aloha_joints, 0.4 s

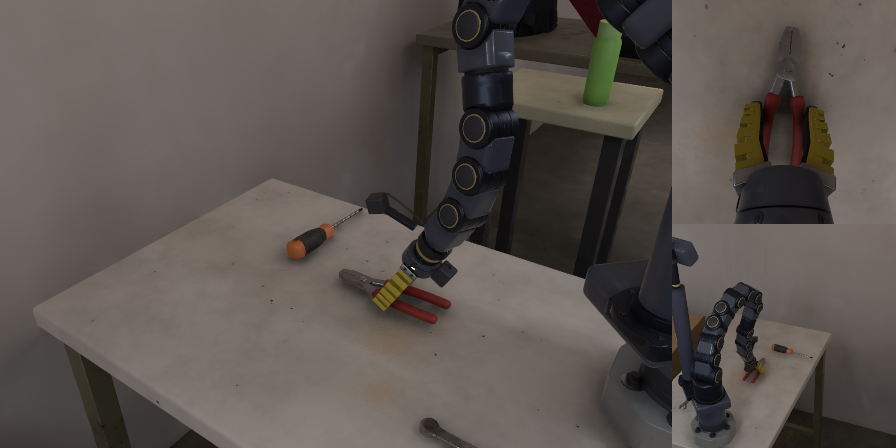R joints -45 18 9 36 2 -16 161, 261 264 26, 35 36 -86, 71 -70 0, 44. Camera -398 450 526, 86 -13 -50, -16 -99 -1
[-0.778, 0.309, 0.152, 0.631, 0.033, -0.280, 2.806, 0.50]

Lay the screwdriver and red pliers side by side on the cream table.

[-0.777, 0.319, 0.187, 0.628, 0.028, -0.287, 2.739, 0.40]
